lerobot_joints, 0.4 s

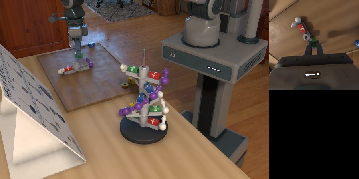R joints 4 51 -54 102 51 55 -39, 444 -345 78, 0 0 -100, -66 -75 0, 14. Torso joints 490. Camera 1116 574 598, -63 -57 -54, -67 75 -1
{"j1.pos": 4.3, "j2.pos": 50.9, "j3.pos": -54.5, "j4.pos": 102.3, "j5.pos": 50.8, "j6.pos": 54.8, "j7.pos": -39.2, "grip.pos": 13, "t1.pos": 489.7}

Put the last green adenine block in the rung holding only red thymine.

{"j1.pos": 3.7, "j2.pos": 47.4, "j3.pos": -50.4, "j4.pos": 105.9, "j5.pos": 47.7, "j6.pos": 50.3, "j7.pos": -56.8, "grip.pos": 0, "t1.pos": 489.7}
